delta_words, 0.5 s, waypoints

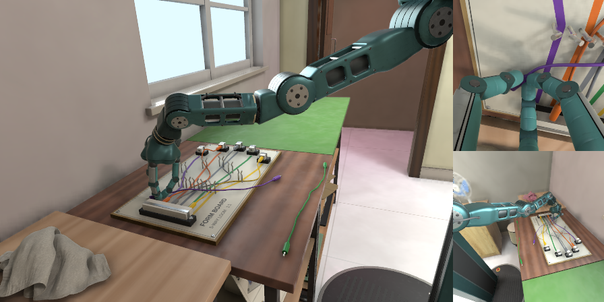R -203 370 665, -16 98 -9, 69 5 -72, 3, tips 0 -17 152, 6 3 153, -6 3 155. Base. Camera 400, -2 37 93, 100 7 0

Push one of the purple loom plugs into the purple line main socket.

R right 10 up 11 near 8 tipaway 3 ccw 15 tipleft 2 close 3t500504498i491494495m512493493 B500500500
